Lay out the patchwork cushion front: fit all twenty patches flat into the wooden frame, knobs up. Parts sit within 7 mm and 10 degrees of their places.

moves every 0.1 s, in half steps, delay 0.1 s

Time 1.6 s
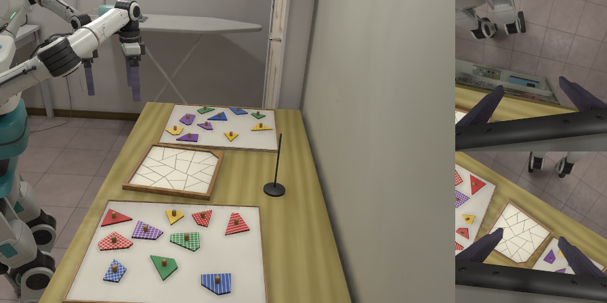C530 R425630570500600500467500595128e395580503 L363659645500600500467500595128e301571681

hold
B504500500
B515500502
B529500504
B542500505
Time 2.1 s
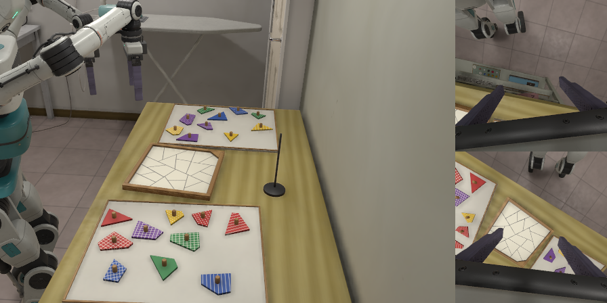C530 R428630572501600500467500594128e398580504 L366658646500600500467500594128e303571682

B552500506
B558500507
B559501507
B556501506
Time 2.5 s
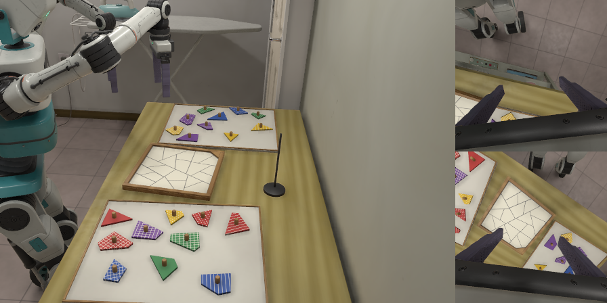C530 R451630582500600500465500594128e419580513 L387659655500600500465500594128e321571689

B550500506
B540500505
B527500503
B513500501
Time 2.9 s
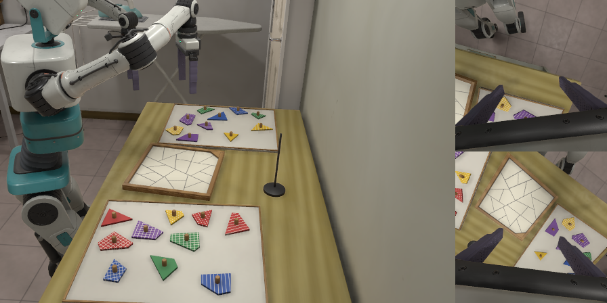C530 R470631592500600500464500593128e441580523 L405659664500600500464500593128e339571697

hold
hold
hold
hold
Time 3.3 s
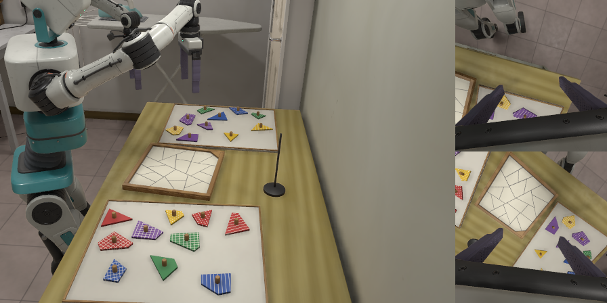C530 R471630592500600500464500593128e444580524 L406659664500600500464500593128e342571698

hold
hold
hold
hold
L498500502498496500500
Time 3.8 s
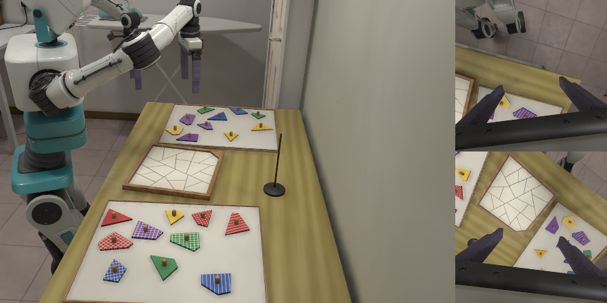C530 R471630592500600500464500593128e444580524 L406659664500600500464500593128e342571698

L495500505496490499500
L492498510494482499500e479504505
L488498511490476500500e473502506
L488498511487470499500e465508510
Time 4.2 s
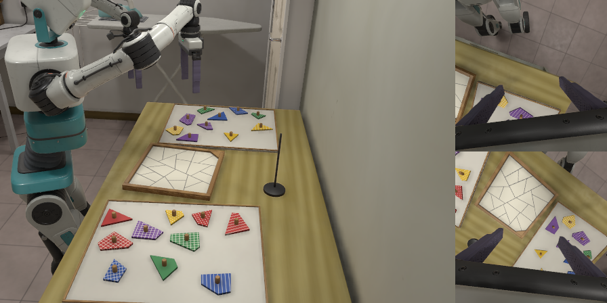C530 R471630592500600500464500593128e444580524 L405659666501600496455504589128e339572699

L486498511485466497500e457514511
L484498510479462498500e452520513
L483498508475456499500e448524514
L487498505471452500500e446530514
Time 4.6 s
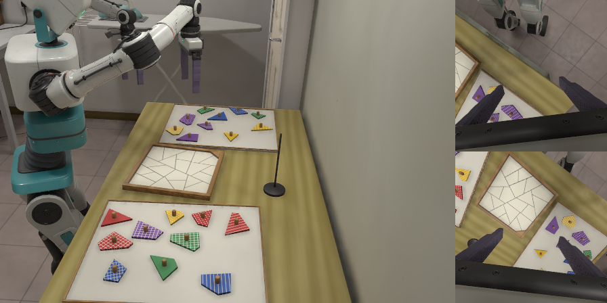C530 R471630592500600500464500593128e444580524 L402658668505598483432516572128e330575702

L488498501467452501500e444538514
L491498498466452501500e444546514
L495500497463454500500e444556514
L497502497463462500500
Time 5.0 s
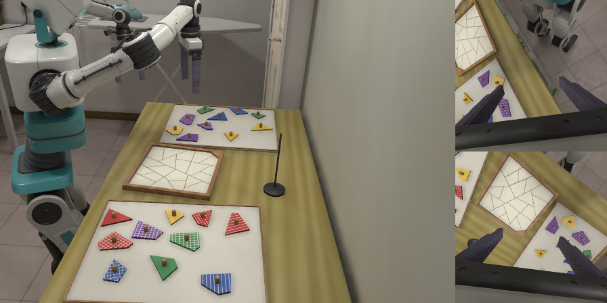C530 R471630592500600500464500593128e444580524 L399658668515591462412530537128e317583705

L502504498467470499500
L506510501474480495500
L508516500480490492500e480580511
L512522499486500491500e494586511
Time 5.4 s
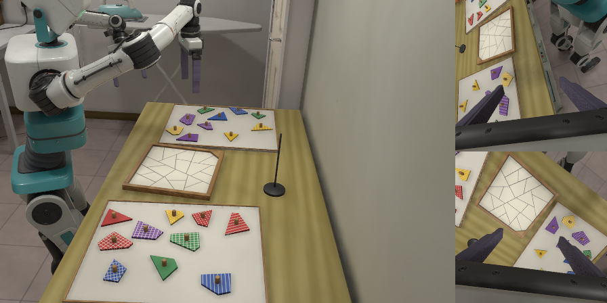C530 R471630592500600500464500593128e444580524 L400659668527580446408538510128e308599708

L518528496494508489500e509586512
L523532491499514488500e521586510
L527532482501520487500e539582508
L535532472506524489500e553574507
